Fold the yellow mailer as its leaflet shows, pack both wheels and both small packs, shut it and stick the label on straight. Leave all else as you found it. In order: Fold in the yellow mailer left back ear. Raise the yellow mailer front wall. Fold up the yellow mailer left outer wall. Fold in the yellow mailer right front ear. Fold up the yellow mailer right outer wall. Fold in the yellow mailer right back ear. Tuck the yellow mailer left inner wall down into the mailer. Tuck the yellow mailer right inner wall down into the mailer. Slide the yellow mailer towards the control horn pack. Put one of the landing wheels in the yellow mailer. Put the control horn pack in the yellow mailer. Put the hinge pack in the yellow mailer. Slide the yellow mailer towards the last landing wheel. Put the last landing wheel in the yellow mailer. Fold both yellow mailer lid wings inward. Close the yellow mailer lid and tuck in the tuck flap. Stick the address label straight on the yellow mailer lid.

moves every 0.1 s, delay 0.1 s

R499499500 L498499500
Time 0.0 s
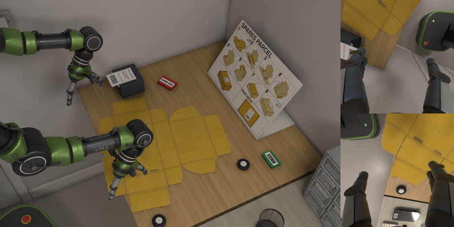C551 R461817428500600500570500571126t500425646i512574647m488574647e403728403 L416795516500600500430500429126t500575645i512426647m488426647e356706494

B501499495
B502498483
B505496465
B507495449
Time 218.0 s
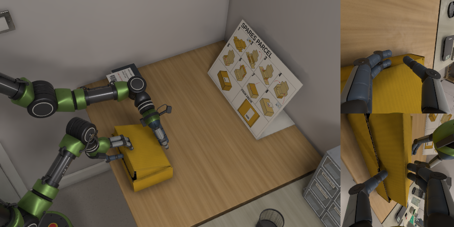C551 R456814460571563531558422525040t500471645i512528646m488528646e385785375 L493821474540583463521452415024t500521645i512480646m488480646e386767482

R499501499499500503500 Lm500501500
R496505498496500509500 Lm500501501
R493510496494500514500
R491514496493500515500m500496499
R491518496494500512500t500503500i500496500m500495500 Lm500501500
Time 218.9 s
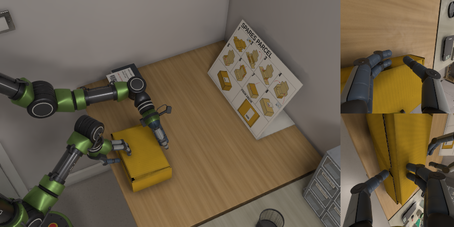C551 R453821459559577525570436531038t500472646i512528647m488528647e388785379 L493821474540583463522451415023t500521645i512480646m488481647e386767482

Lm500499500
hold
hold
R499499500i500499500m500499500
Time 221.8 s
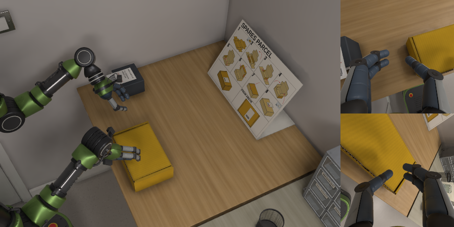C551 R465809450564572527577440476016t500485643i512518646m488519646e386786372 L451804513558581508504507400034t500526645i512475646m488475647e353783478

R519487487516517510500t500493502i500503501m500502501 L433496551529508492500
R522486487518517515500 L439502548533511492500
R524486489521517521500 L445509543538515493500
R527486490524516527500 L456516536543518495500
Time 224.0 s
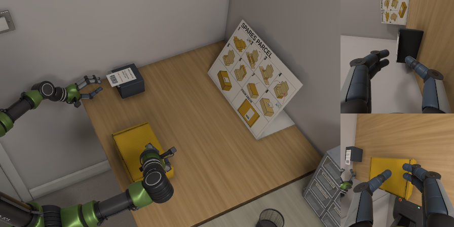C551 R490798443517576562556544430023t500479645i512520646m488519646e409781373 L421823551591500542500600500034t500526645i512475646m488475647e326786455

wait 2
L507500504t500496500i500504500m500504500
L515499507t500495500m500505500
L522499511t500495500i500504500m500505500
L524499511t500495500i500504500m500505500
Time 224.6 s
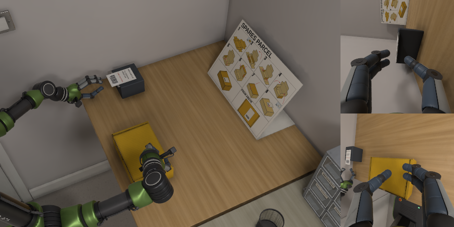C551 R490798443517576562556544430023t500479645i512520646m488519646e409781372 L423823552591500542500600501029t500523645i512477646m488478647e327786457

L523499511t500495500i500504500m500505500
L520499509t500495500i500504500m500505500
L514499506t500495500i500504500m500505500
Lt500495500i500504500m500505500
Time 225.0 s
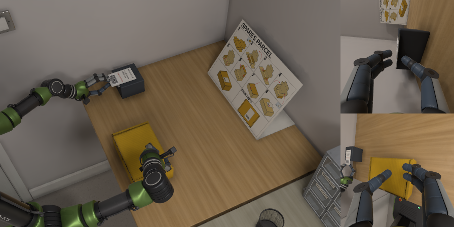C551 R490798443517576562556544430023t500479645i512520646m488519646e409781372 L431823556591500542500600501018t500517645i512481646m488483647e331786463

Lt500495500i500504500m500505500
Lt500495500i500504500m500505500
Lt500495500i500504500m500505500
Lt500495500i500504500m500505500
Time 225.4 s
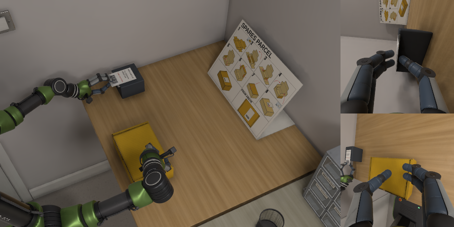C551 R490798443517576562556544430023t500479645i512520646m488519646e408781372 L433823556591500542500600500007t500511645i512486646m488489647e332786465

Lt500495500i500505500m500505500
Li500505500m500504500
Lt500500499i500505500m500500499
Lt500500499i500505500m500500499
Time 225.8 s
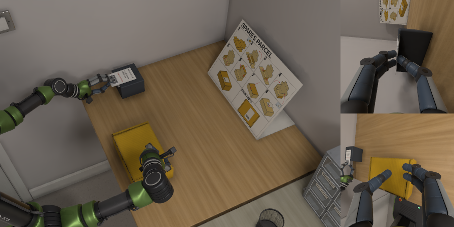C551 R490798443517576562556544430023t500479645i512520646m488519646e408781372 L433823556591500542500600500000t500507646i512491647m488492647e332786465

Lt500492497i500504498m500507497
Lt500481490i500511494m500516493
Lt500472482i500520488m500523488
Lt500470480i500522487m500525486
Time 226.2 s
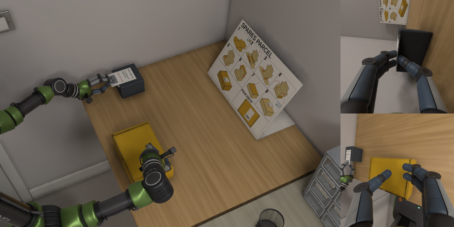C551 R490798443517576562556544430023t500479645i512520646m488519646e408781372 L433823556591500542500600500000t500506645i512492647m488493647e332786465

Lt500472481
Lt500473482
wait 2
L495495498498500502500m500525486
L491490496497500505500
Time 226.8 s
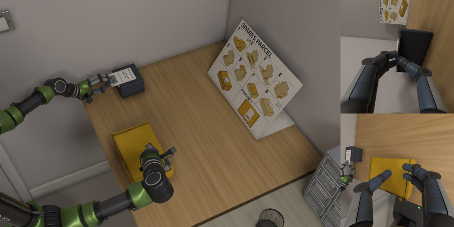C551 R490798443517576562556544430023t500479645i512520646m488519646e408781372 L433823557591500543500600501000t500505644i512493646m488494646e332786465

L486482493496500508500
L483474492496500509500
L479465490495500511500
L478458487494500512500
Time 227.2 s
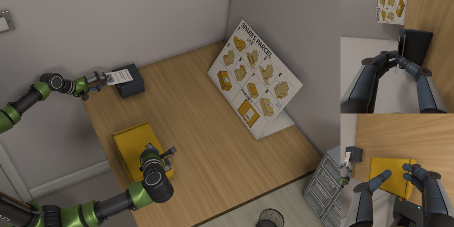C551 R490798443517576562556544430023t500479645i512520646m488519646e408781372 L429818555590509542492600496000t500504644i512493646m488494646e330786462

L484457479495500512500
L492462468495500510500
L506472454497500507500
L518481444498500505500
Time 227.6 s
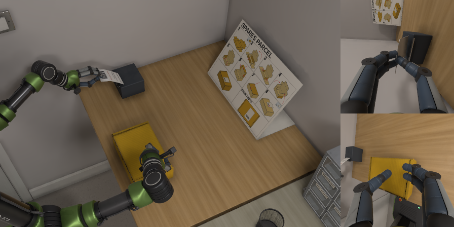C551 R490798443517576562556544430023t500479645i512520646m488519646e409781372 L424806548588523541479597490000t500504644i512493646m488494646e327786458

L526488437
L529491435499500502500
L529492434t500474483i500522487
L529493434499501501500
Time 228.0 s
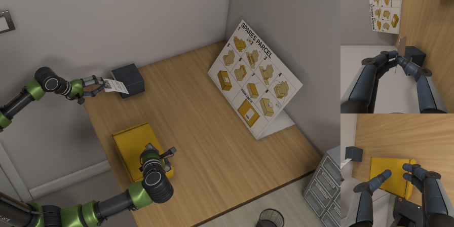C551 R490798443517576562556544430023t500479645i512520646m488519646e409781372 L432802528587527542476596489000t500504644i512493646m488494646e321785455

L529493434499501501500
L530493434499501502500
L530492434
L530492434499501502500
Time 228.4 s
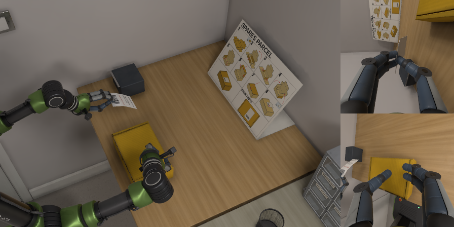C551 R490798443517576562556544430023t500479645i512520646m488519646e409781373 L442800507586529541474596488000t500504644i512493646m488494646e318785459

L530493434
L530493434499501502500
L529493434499501502500
L529493434
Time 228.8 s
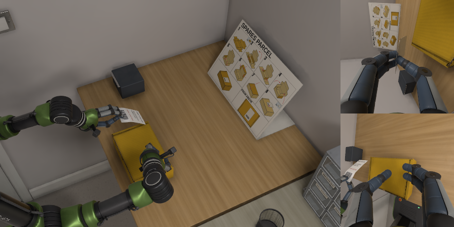C551 R490798443517576562556544430023t500479645i512520646m488519646e409781373 L452798486586531541472595487000t500504644i512493646m488494646e324786464

L529494434499501501500
L528499436
L523513448501501497500t500474484m500525485
L516526462502501494500
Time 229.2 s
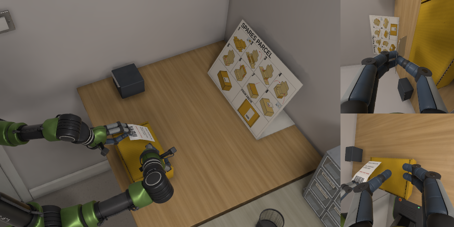C551 R490798443517576562556544430023t500479645i512520646m488519646e408781372 L461797466586532541471595487000t500504644i512493646m488494646e336786463

L508526479502501493500
L502517490
hold
hold
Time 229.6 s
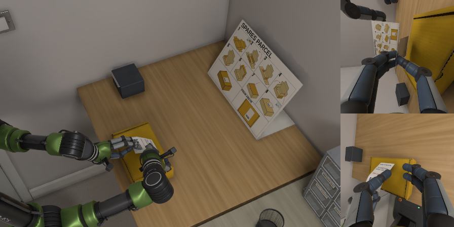C551 R490798443517576562556544430023t500479645i512520646m488519646e408781372 L464804458588526541477597489000t500504644i512493646m488494646e338786462

hold
hold
L499507501
R498500503 L499513501
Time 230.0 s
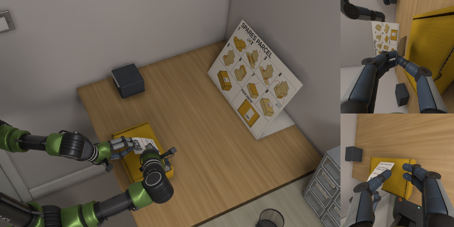C551 R490798443517576562556544430023t500479645i512520646m488519646e408781372 L464804458588526540477597489000t500504644i512493646m488494646e338786462

R495504515501499502500 L498516501500500501500
R490509530502497504500 L498513500
R487514544503496507500 L497510499500500502500
R485516552504495508500 L497508499t500475485i500523487m500526485
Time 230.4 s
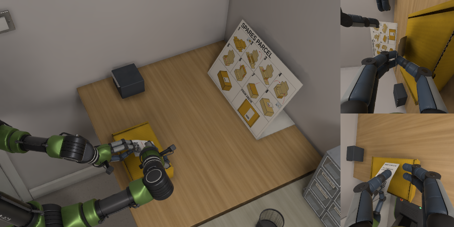C551 R488800448514576563556547432023t500479645i512520646m488519646e409781374 L464809458588526541476596489000t500504644i512493646m488494646e337786462

R484517555505495509500 L497507499499500502500
R484518553505496508500 L497507499499500502500
R487521540504497506500 L497508499498500503500
R491524524 L497509499498500504500
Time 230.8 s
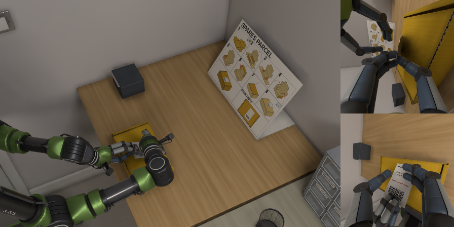C551 R483806465504574567555555437023t500479645i512520646m488519646e412779379 L464811458587529540474596488000t500505644i512493646m488494646e337786462

R494525510501499502500 L498508499498500504500
R496525503 L498506499498500504500
R497522500
R498519499 L499501500
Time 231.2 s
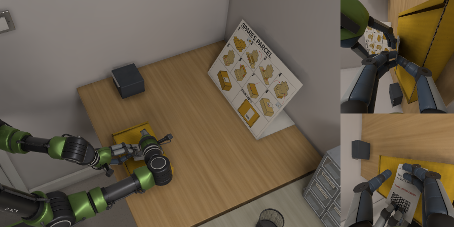C551 R482814469501573568554557438023t500479645i512520646m488519646e413778382 L463814458586533540470594486000t500505644i512493646m488494646e338786462

R498513499
Rm500502501 L499500500
R498505500m500505502
Rm500507503
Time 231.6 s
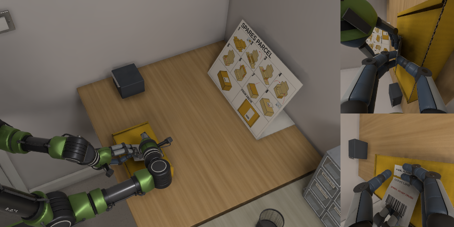C551 R482817469501573569554557438021t500479645i512520646m488514644e414777382 L463814458585534540469594486000t500505644i512494646m488494646e338786462

Rm500509503
Rm500510503
Rm500512504 Lt500487493i500512494m500514493
Rm500513504 L500499501t500499500i500501500m500501500
Rm500514504 L500498501499500501500t500502500i500499500m500499500
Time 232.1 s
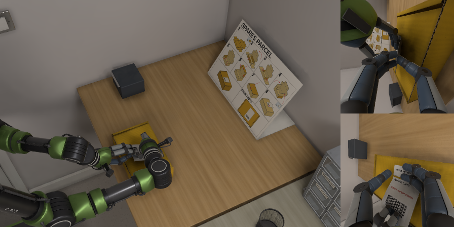C551 R482817469501573568554557438021t500479645i512520646m488514644e414777382 L463814458585534540469594486000t500505644i512493646m488494646e338786462

Rm500515505 Lt500503500i500497500m500497500
Rm500516505 L501497501499500502500t500504500i500496500m500497500
Rm500517505 L501496501499500502500t500509500i500492500m500492500
Rm500518505 L502494501499500503500t500513501i500491501m500490500
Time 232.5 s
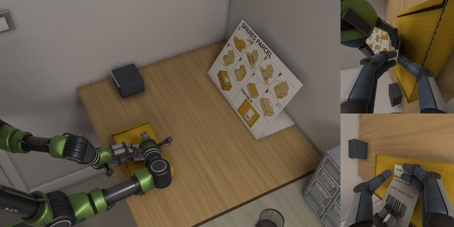C551 R482817469501573568554557438021t500479645i512520646m488515645e414777382 L463814458585536539468593485001t500509644i512490646m488491647e339786462

Rm500519505 L502494501499500503500t500514501m500492500
Rm500520505 L502494501t500511500
Rm500521505 Lt500507500i500498500
Rm500522505 L500498501
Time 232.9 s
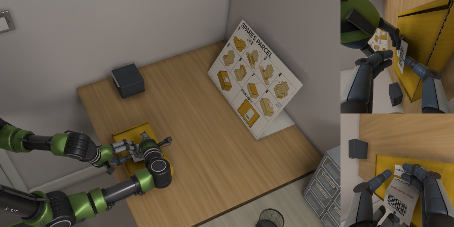C551 R481817469501573568554557438021t500479645i512520646m488515645e414777382 L464812458584538539465592484024t500524645i512482647m488482647e341786462

Rm500523504 Lt500501501
Rm500523504 Lt500499501
Rm500524504 Lt500497500
Rm500525504 Lt500496500
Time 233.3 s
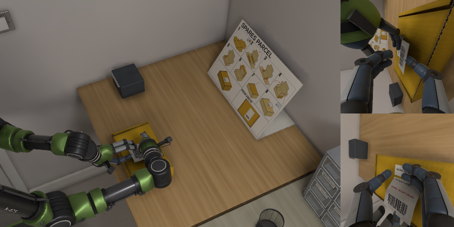C551 R481817469501573568554557438022t500479645i512520646m488516645e414777382 L464812458584539539465592484026t500525646i512482647m488482647e341786462

Rm500526505 Lt500496500
L499500500t500496500
Rm500527504 L495500498499500501500
Rm500527504 L491500497
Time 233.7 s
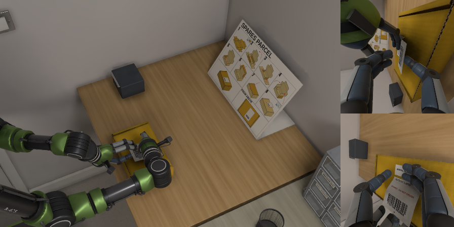C551 R481817469501573568554557438022t500479645i512520646m488517646e414777382 L464812458584539539465592484022t500520646i512482647m488482647e341786462

Rm500528504 L488499495t500499500
Rm500528504 L487499494500500501500
L483497492
Rm500529504 L479497490499500502500t500495498
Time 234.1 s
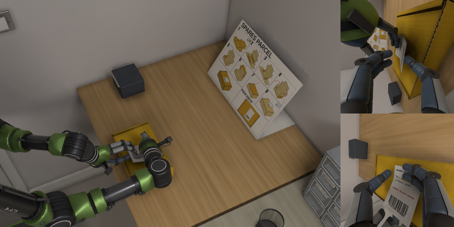C551 R482816469501573568554557438023t500479645i512520646m488518646e413778382 L461812457583540539464592483024t500522647i512482647m488482647e339786462

L474497488t500498499
Rm500528504 L472499487499500502500
Rm500528504 L469502486499500503500t500501500
L469507486499500504500
